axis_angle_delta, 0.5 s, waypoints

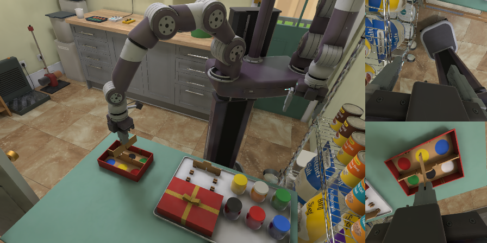R 170 -615 139, 0 1 -100, -72 -69 0, 2. L 252 68 277, -1 0 -100, -56 -83 0, 94. Base. Camera 794 -519 738, -75 17 -64, 19 98 4

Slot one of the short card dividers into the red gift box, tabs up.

right position: -1.7 -3.3 -3.2; rotation: -0.03 0.00 1.00 10.7; gripper: 0.0
left position: 0.0 0.0 0.0; rotation: 0.84 0.54 -0.05 0.1
base: 0.0 0.0 0.1
